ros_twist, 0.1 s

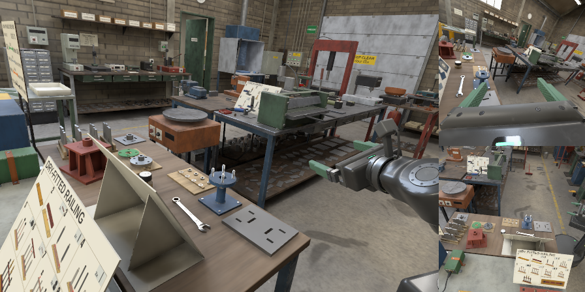R 260 362 342, 98 -9 -17, -2 -92 39, 110. Base. Camera -178 804 548, 88 -31 -35, -30 -95 9

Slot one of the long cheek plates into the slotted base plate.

twist: {linear: {x: 0.000, y: 0.000, z: 0.000}, angular: {x: 0.00, y: 0.00, z: 0.00}}
gripper: {position: 0.110}
cmd_vel: {linear: {x: 0.211, y: -0.176}, angular: {z: 0.39}}
